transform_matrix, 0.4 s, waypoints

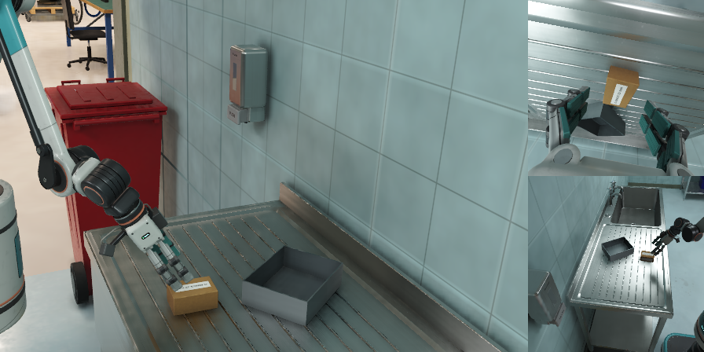R 429 -450 102, 53 -3 -85, 7 100 0, 97. Camera 86 -1537 760, 42 83 -36, 90 -44 4
matrix: -0.845 0.067 0.530 0.429 0.058 0.998 -0.034 -0.450 -0.532 0.002 -0.847 0.102; gripper: 0.097

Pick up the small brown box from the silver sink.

matrix: -0.849 0.067 0.524 0.448 0.057 0.998 -0.035 -0.445 -0.525 0.000 -0.851 0.040
